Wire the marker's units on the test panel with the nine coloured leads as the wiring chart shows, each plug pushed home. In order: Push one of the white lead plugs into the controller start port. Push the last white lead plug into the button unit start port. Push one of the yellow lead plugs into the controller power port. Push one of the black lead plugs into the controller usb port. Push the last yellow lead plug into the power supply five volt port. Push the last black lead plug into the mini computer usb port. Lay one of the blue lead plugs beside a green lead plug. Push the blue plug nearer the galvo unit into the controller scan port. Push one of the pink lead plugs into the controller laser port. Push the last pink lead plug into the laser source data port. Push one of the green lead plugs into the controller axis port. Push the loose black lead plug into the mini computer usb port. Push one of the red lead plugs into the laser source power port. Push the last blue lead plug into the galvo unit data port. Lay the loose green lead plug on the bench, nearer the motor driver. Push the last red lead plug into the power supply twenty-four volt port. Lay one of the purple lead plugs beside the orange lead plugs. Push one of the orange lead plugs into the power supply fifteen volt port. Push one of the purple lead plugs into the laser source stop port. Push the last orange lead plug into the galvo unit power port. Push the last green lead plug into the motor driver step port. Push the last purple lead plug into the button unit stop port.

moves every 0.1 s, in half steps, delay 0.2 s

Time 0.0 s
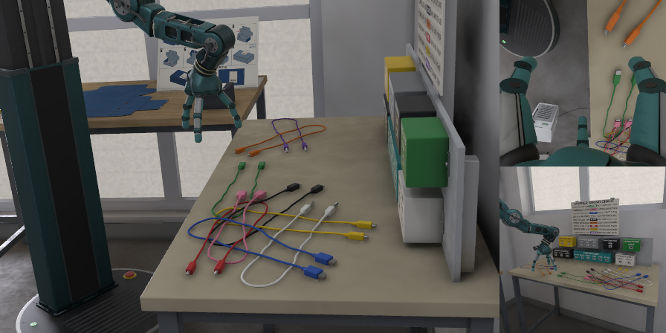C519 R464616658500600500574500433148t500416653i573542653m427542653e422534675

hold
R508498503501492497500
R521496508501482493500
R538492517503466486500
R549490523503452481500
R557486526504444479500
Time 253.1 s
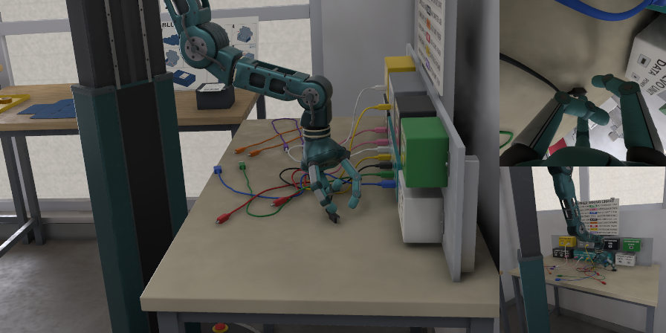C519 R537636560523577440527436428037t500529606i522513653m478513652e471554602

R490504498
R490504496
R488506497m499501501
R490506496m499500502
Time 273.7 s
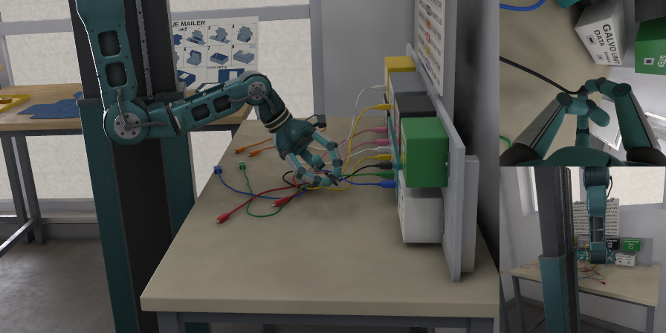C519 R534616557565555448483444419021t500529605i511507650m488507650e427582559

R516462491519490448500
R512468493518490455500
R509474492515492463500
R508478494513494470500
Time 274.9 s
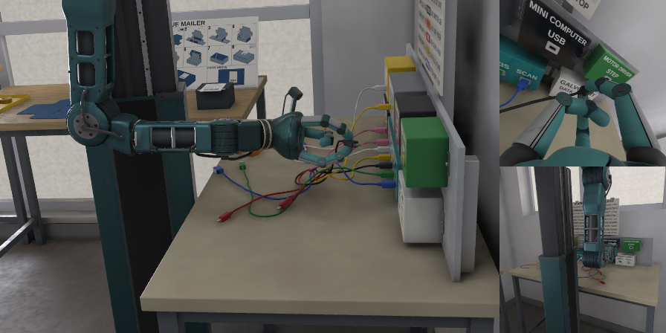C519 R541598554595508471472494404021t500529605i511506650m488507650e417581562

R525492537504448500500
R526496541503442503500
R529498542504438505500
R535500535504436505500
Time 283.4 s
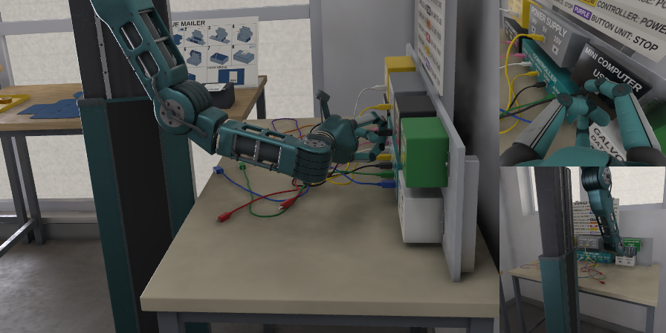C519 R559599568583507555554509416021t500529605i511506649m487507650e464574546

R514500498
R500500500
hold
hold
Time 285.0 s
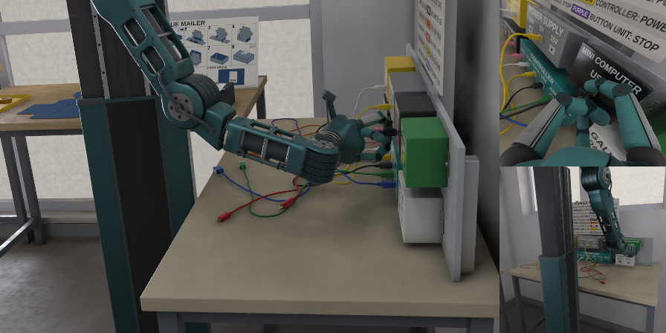C519 R562599568583507556555509417021t500529606i510506649m487508650e469571544

hold
hold
R506500498
R500500500
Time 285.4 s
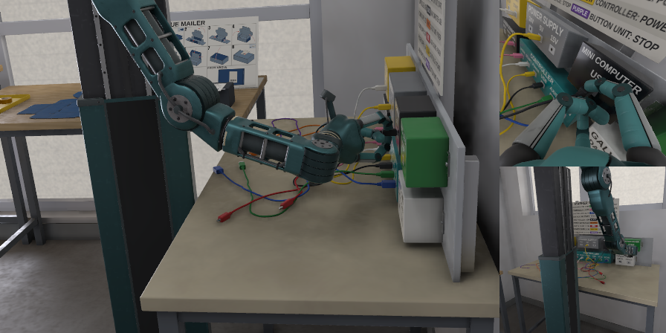C519 R562599568583507555555509417021t500529607i510506649m487508650e468572545

R498500501
hold
hold
Ri500500498m501499498
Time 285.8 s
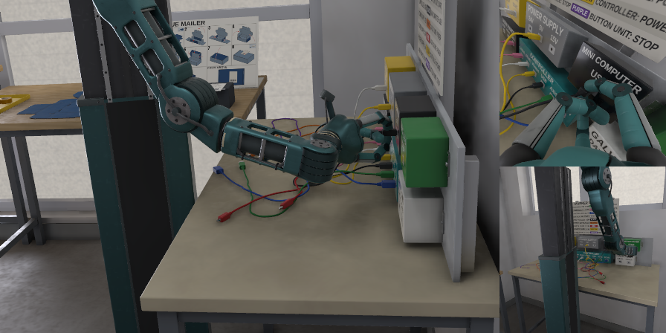C519 R562599568583507555554509416021t500529607i511506649m487508650e466573545

Ri509505498m491505498
hold
Ri509505498m491505498
Rt500500498i509505502m493504502
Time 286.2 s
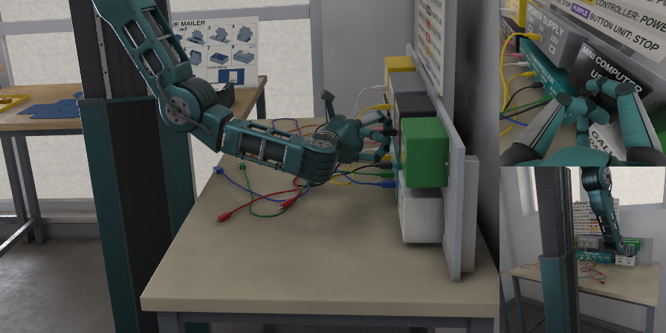C519 R562599568583507555554509416030t500529607i516509647m481511648e466573545

Ri505503505m498501504
Ri501500504m501499504
Ri499499503
Rm502499501
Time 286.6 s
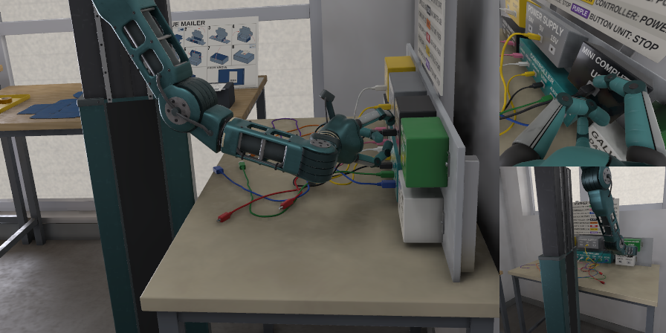C519 R561599568583507555554509416040t500529605i524514651m476514651e466573545

Rt500500501
Rt500500502
hold
R498500496
R490500481499500498500
R477502462498498494500
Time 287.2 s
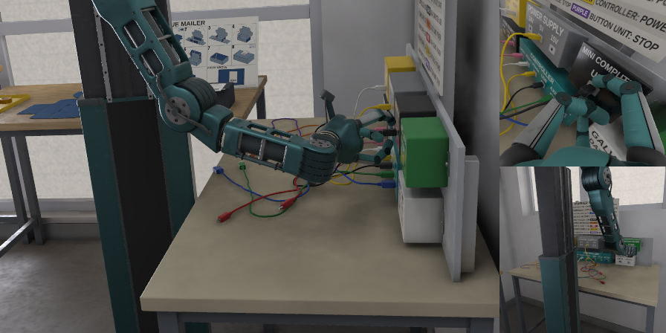C519 R561599568583507555554509416037t500529607i523513652m478513652e466573545

R458504448493500494500
R442506444487502495500
R429512465481508497500
R421516488475512498500
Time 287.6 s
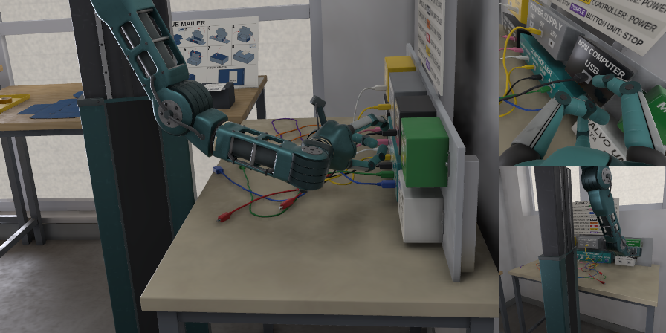C519 R554600558584507554554502416037t500529607i523513652m478513652e461575543

R412520503472516501500
R406522503468518503500
R401524503470520506500
R404524499472522510500
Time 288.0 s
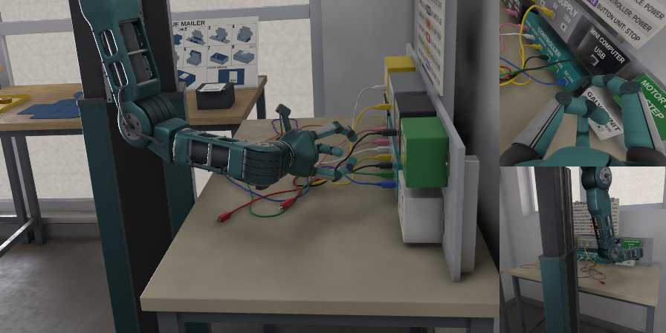C519 R535605556589517543545485412037t500529607i523513652m478513652e439581554

R422520501478518509500
R442514501483514507500
R466508501490508507500
R483506501495504504500
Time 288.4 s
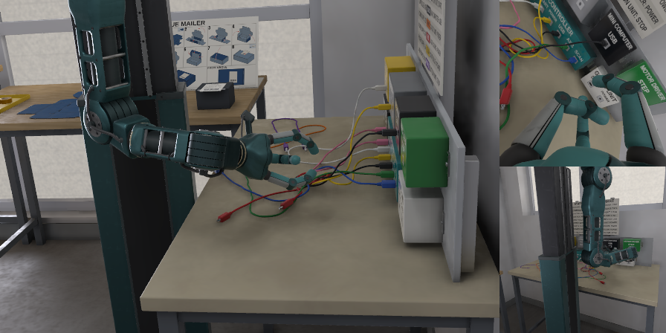C519 R518609556592528527535472410037t500529607i523513652m478513652e422581567

hold
hold
hold
hold
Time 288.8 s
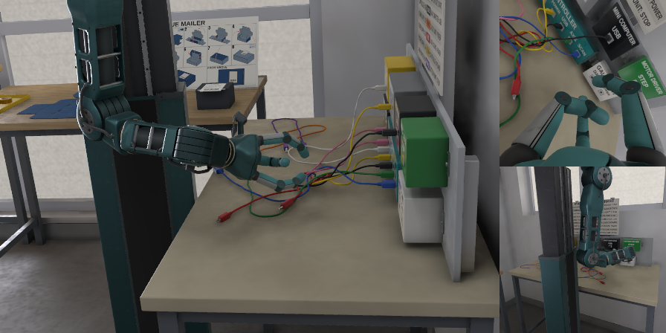C519 R516610556592531524533471410037t500529607i523513652m478513652e420581569

hold
R491502493490504507500
R483506486478510514500
R474508481464514524500
R466512477457518531500
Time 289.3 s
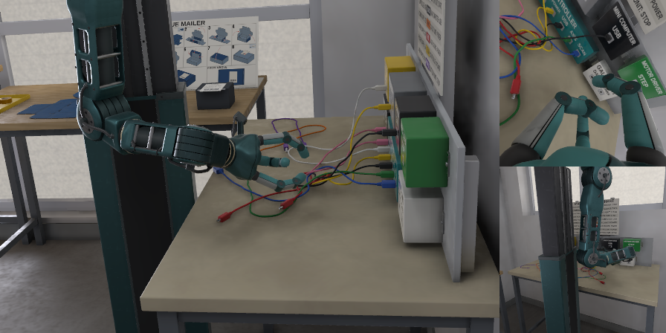C519 R515611554591534521533468411037t500529607i523513652m478513652e418581571

R464512472455520537500
R463512470456522538500
R465512469456522540500
R465512469460522543500
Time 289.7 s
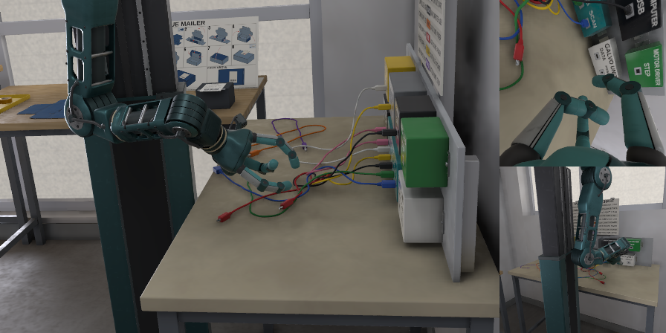C519 R508614549582557496532449420037t500529607i523513652m478513652e410579572

R464512467462524544500
R460514463464528544500
R450516454469534544500
R442518444476542541500
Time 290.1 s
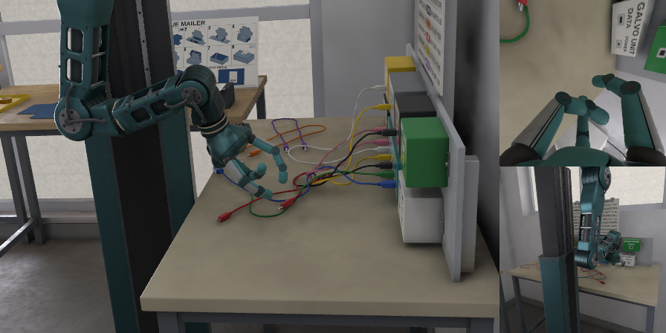C519 R500617541559573465537437432037t500529607i523513652m478513652e411580564

R428518433487550525500
R416516420496558510500
R409514413501562502500
R410508412500562500500
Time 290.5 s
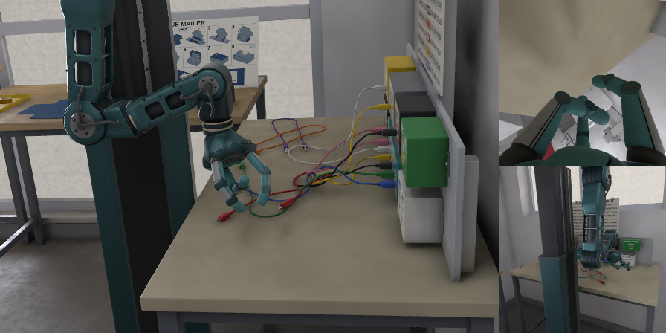C519 R486621527525576440530435430037t500529607i523513652m478513652e413580565

R410506412500562500500
R412504411500562500500
R412502411500560500500
R410500412500560500500
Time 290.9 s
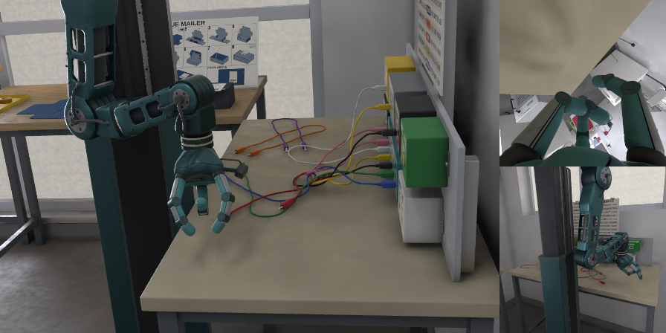C519 R466622508497577436496436423037t500529607i523513652m478513652e417580571

R408500411498560501500
R407500409498558501500
R408498411500558500500
R408496411500558500500
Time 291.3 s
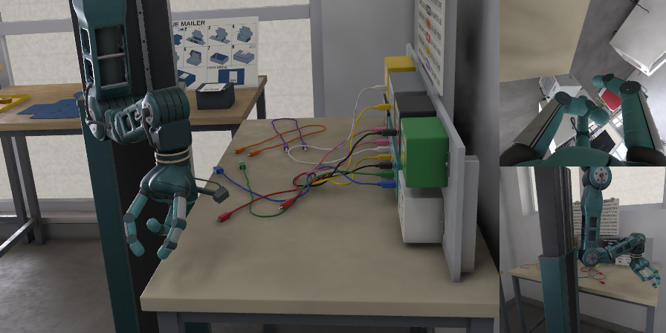C519 R446622490470577443464436432037t500529607i523513652m478513652e427582565

R407494409498558501500
R410492412498554501500
R426492429499544498500
R448494450499530498500
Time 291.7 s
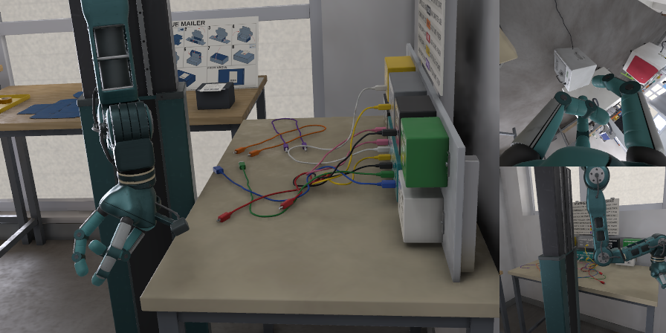C519 R427622472449576460440435453037t500529607i523513652m478513652e432581546

R474496474498516501500
hold
hold
hold
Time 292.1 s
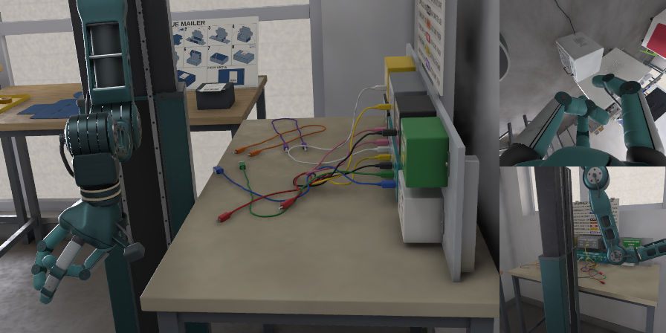C519 R417621463443576471432436465037t500529607i523513652m478513652e432579538

hold
hold
hold
hold
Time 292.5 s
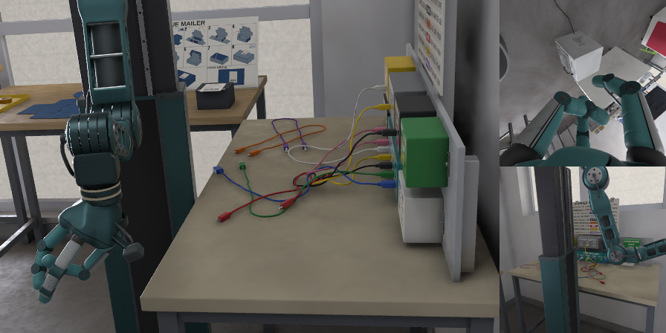C519 R417620463443576470432435465037t500529607i523513652m478513652e432579538

R500500500
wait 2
B498500499
B491500497
R500500500 B481500493
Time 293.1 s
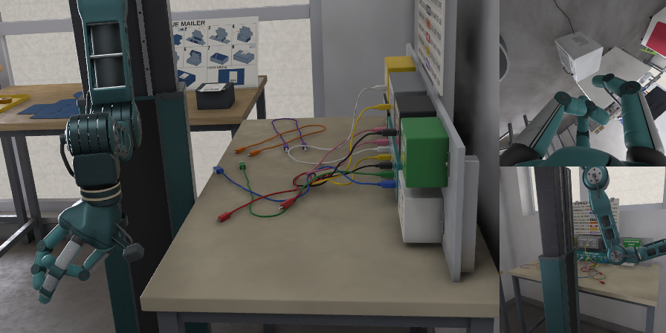C519 R417621463443576470432435465037t500529607i523513652m478513652e432579538

B471500489
B461501485
B453501482
B445501480
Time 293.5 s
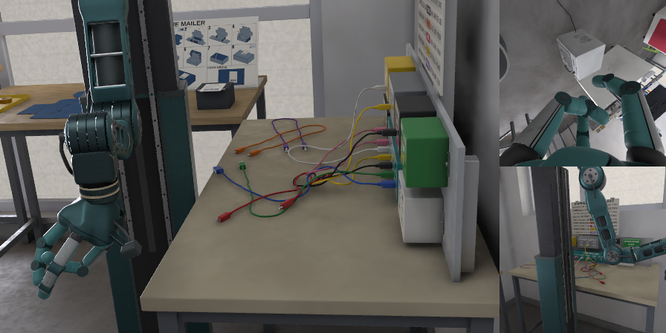C519 R414621471442576472431435467037t500529607i523513652m478513652e431579549

B440501479
B435501476
B432502474
B429502473
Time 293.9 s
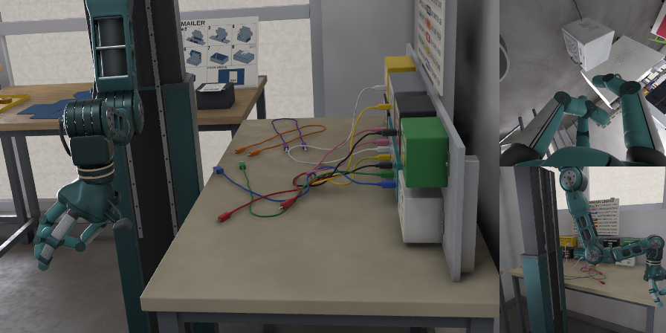C519 R407621496440576475429435471037t500529607i523513652m478513652e428579574

B429502475
B430501476
B434501476
B438501476
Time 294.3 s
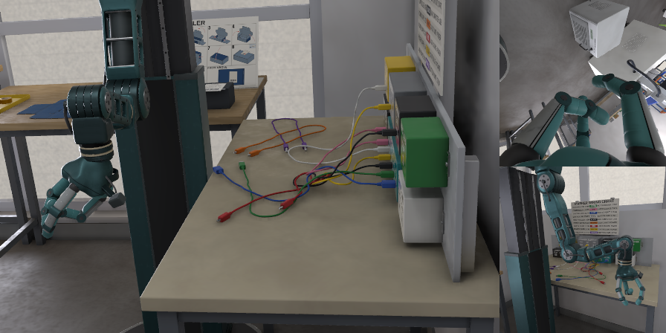C519 R401621528439576480427435477037t500529607i523513652m478513652e428579604

B443501478
B450501481
B458501484
B467501488
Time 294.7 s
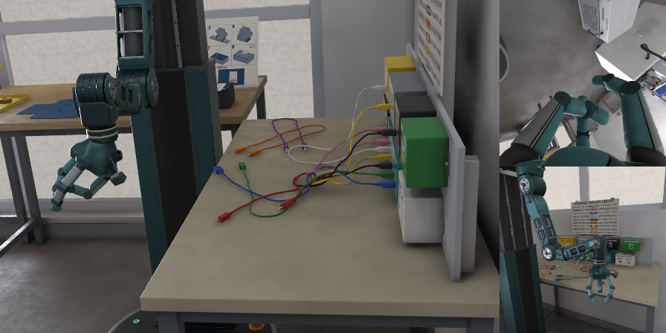C519 R397620556437576484426435482037t500529607i523513652m478513652e429579628

B477500493
B487500497
B496500501
B500500509
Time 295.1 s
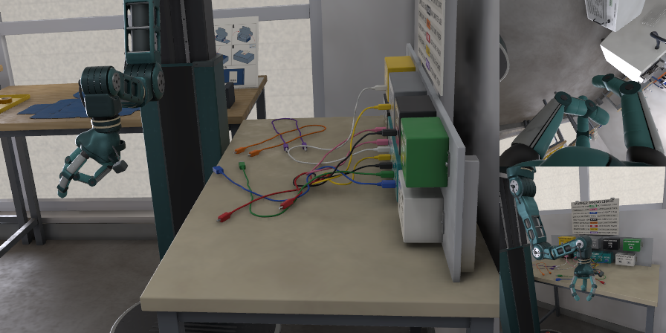C519 R396620570437576486425435484037t500529607i523513652m478513652e430579639

B501500521
R502500499 B500500534
B500500546
B500500556
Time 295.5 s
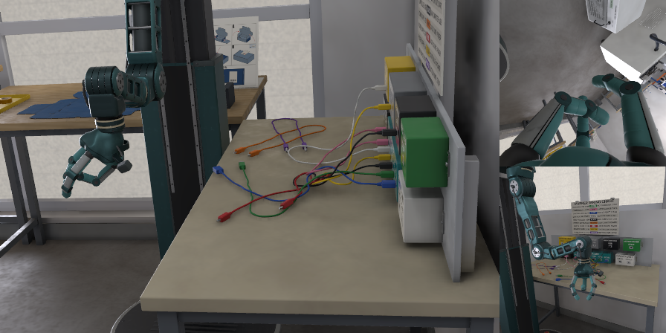C519 R400621568438576484426435481037t500529607i523513652m478513652e432579638

R502500499 B500500564
B500500571
R502500499 B500500576
R503500501500498500500 B500500579
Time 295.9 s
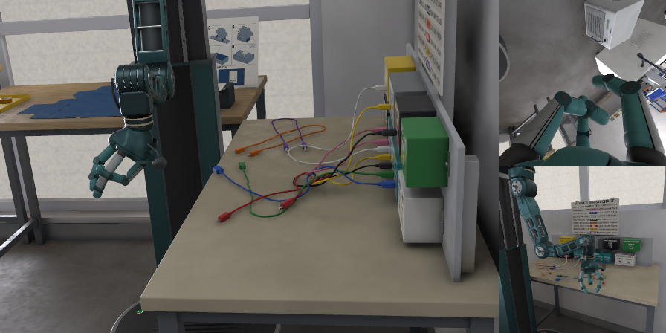C519 R420621564441576473430435469037t500529607i523513652m478513652e440579638

B500500580
B500500579
B500500576
B500500572
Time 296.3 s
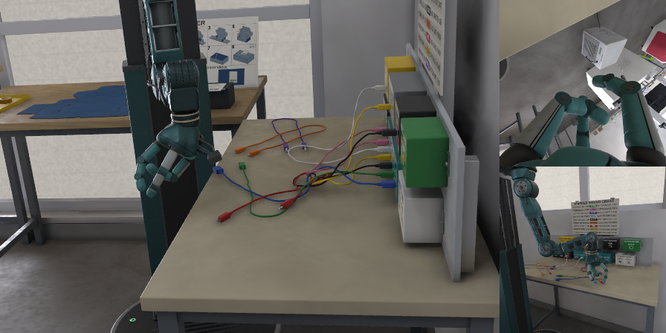C519 R448621563449576460440435453037t500529607i523513652m478513652e449579640

B500500566
B500500557
B500500546
R497500499 B500500536
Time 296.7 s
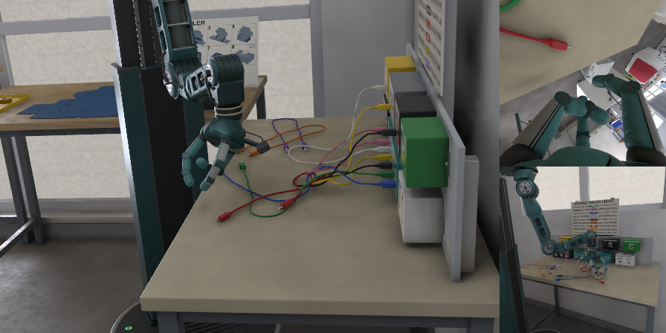C519 R471621567458576451451435442037t500529607i523513652m478513652e457579643

B500500525
R497500499 B500500512
R497500499500502500500
hold
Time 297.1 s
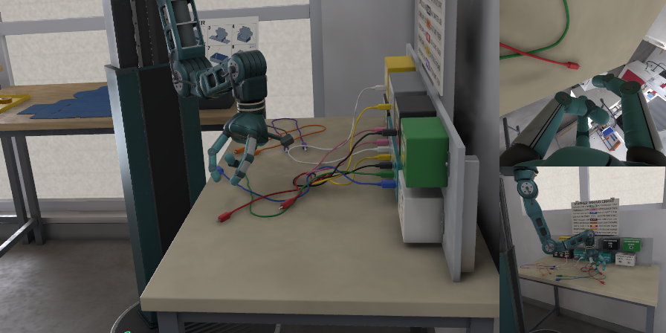C519 R482621571463576447456435437037t500529607i523513652m478513652e460579645

hold
hold
hold
hold
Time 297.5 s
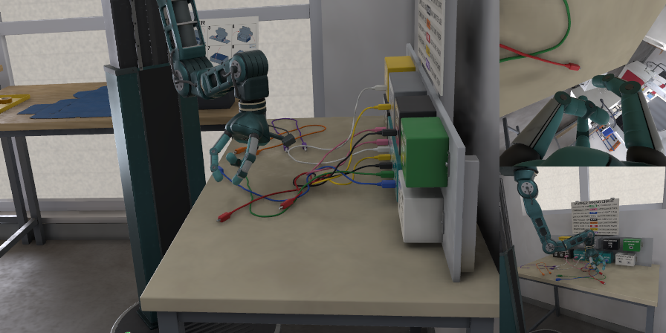C519 R482621571463576447456435438037t500529607i523513652m478513652e460579644

R496516495
R492536491
R486558487
R485568485
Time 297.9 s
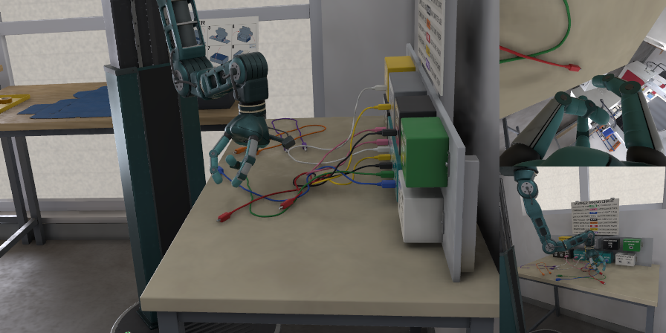C519 R481624570463576447456435438037t500529607i523513652m478513652e460579644

R489564489502500499500
R493548494
R497530499
R500516500
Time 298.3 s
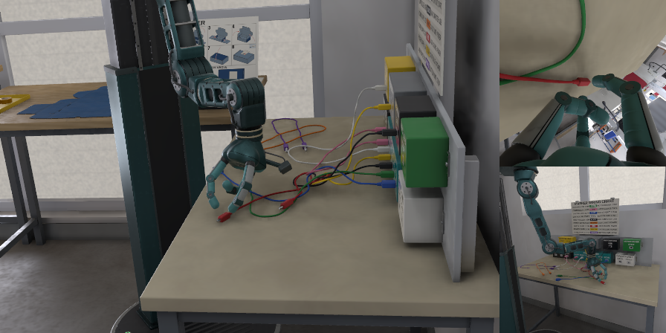C519 R478637567462577448456436437037t500529607i523513652m478513652e459579644

hold
hold
hold
hold
hold
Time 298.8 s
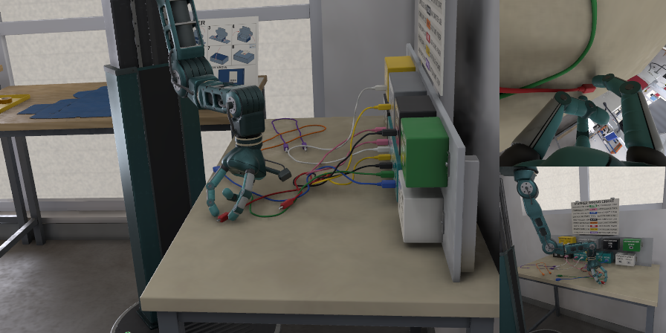C519 R478639567463577448456436437037t500529607i523513652m478513652e459579644

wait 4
R501500502
hold
hold
hold
Ri490494501m510494500
Ri484491495m516491494
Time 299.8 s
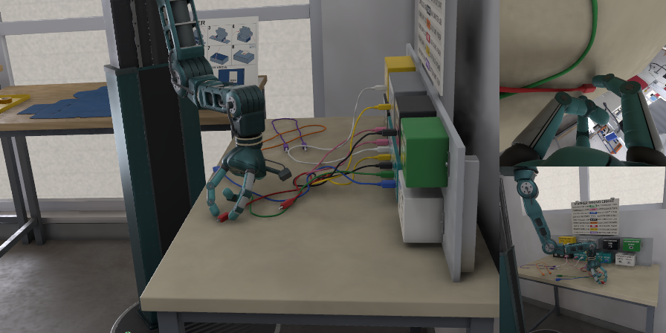C519 R478639568463577448456436437037t500529607i523513652m478513652e459579644

Ri483490493m517490493
Ri481489489m517490491
Ri482490488m518490488
hold
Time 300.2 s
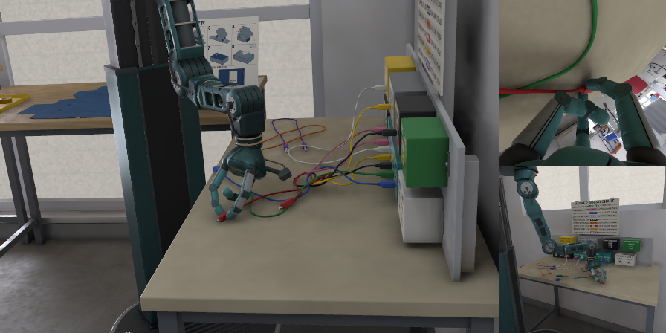C519 R478639568463577448456436437022t500529607i513507651m488507650e459579644

hold
hold
hold
Rt500500498
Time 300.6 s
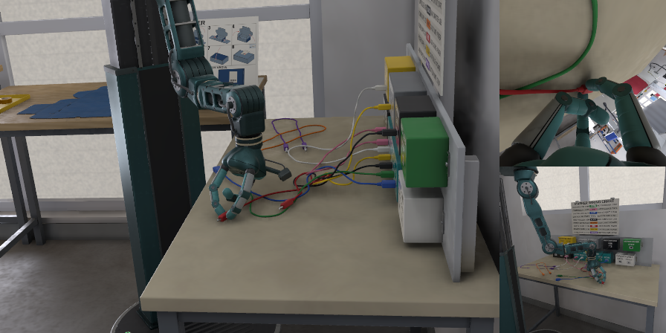C519 R478639568463577448456436437021t500529606i512507650m489506650e459579644

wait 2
R502476504500498500500
R505454513500492500500
R517456540500470500500
R530468570500450500500
R534476585498438501500
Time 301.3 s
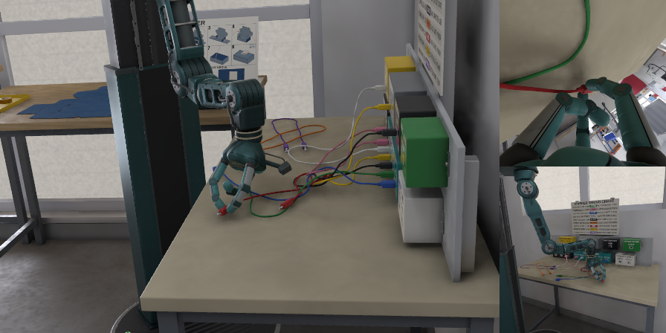C519 R479633569466577446459436435021t500529605i512507650m489506650e457580648

R536478585498436501500
R538480584501436502500
R540482583501438502500
R542486584500438500500
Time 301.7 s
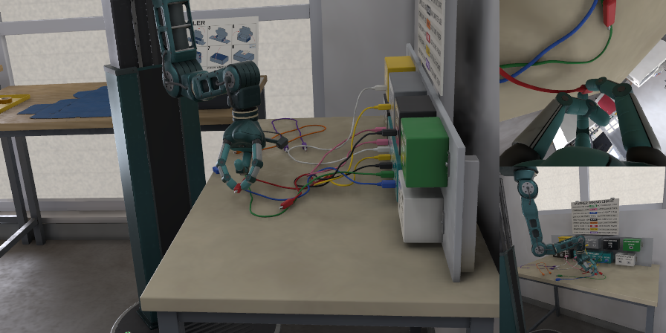C519 R487628587492576436490435424021t500529605i512507650m489506650e448582662

R545488590500438500500
R549492594500438500500
R554494597500436500500
R556496596502436499500
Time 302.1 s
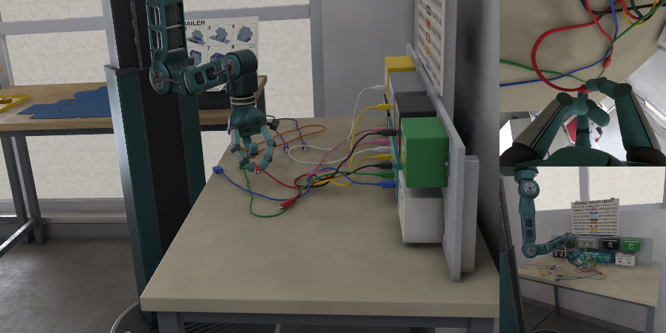C519 R497625605521576439525435428021t500529605i512507650m489506650e439581670

R557496598502438499500
R555498598500438500500
R554498601499438498500
R554498601501440497500
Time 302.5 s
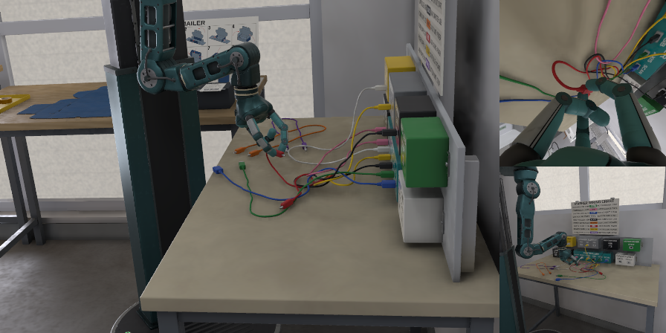C519 R509624627546576454555435447021t500529605i512507650m489506650e432581669

R553498604500442496500
R551500604500442496500
R548500603500442496500
R548498603500442496500
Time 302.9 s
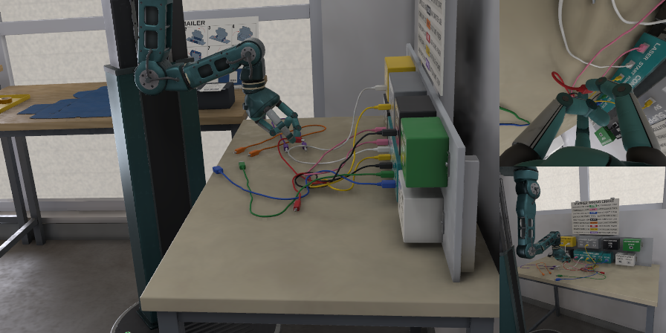C519 R520623649562575477571434475021t500529605i512507650m489506650e433581664

R551498604500442496500
R550500603500444496500
R549500599502446495500
R542498582503454497500
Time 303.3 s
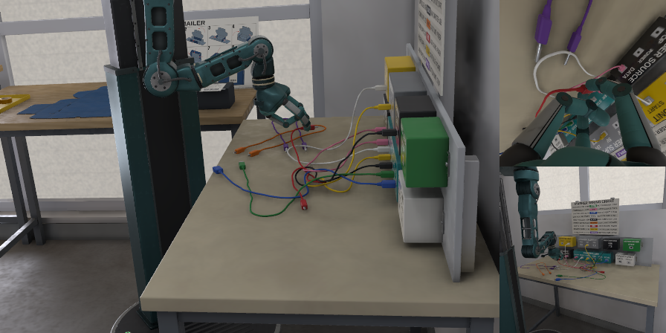C519 R530623672568573505573432506021t500529605i512507650m489506650e441582662

R530498561503466497500
R518500538501478497500
R509500520500488500500
hold
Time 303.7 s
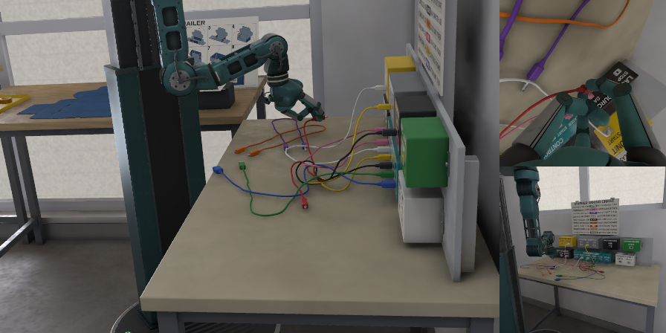C519 R538623689566571526566429526021t500529605i512507650m489506650e449582663

hold
R500500500502500499500
hold
hold
